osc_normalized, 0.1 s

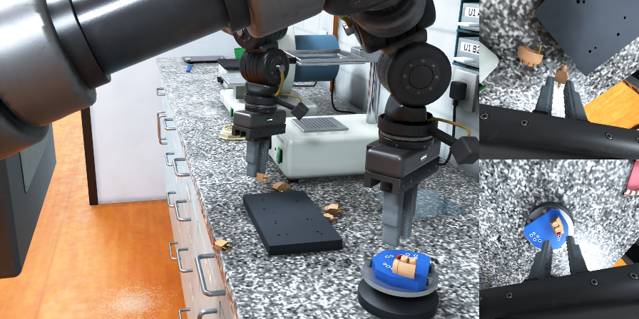R 579 -102 114, 1 0 -100, -81 -59 -1, 23. L 495 325 55, -8 -6 -100, -81 -57 10, 16. Camera 246 -691 429, 20 93 -32, 98 -21 0

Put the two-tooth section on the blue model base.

[-0.045, 0.005, 0.026, 0.087, 0.010, -0.083, 0.46, -0.007, -0.086, 0.020, -0.044, -0.006, -0.042, 0.99]
